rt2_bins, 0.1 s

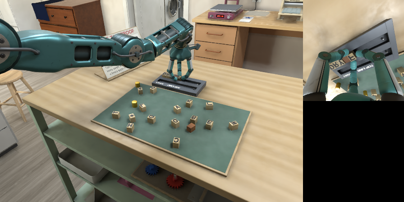R 711 -108 38, 0 0 -100, -87 -49 0, 25, tips 0 -23 152, 14 8 150, -21 12 152. Base. Camera -90 -481 494, 69 46 -55, 52 -85 -6

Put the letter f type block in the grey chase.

0 128 128 128 128 128 128 191 128 127 128 131 130 128 128 128 128 128 128 128
